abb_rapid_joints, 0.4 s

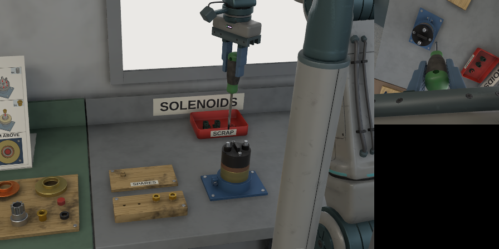R joints -13 16 4 84 -1 80 -111, 533 137 306, 0 0 -100, 78 62 0, 31. Torso joints 496. Base. Camera -545 326 730, 88 -7 -47, -6 -100 3
MoveAbsJ [-13.2,15.9,3.6,83.9,-0.9,80.0,-111.4], vmax, fine, tool0;
g_MoveTo 31.5;
Set_torso [496.4];
Set_base [0.0,0.0,0.0];

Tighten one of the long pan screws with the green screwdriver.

MoveAbsJ [-12.4,12.6,3.6,87.7,-0.7,79.6,-112.6], vmax, fine, tool0;
g_MoveTo 21.8;
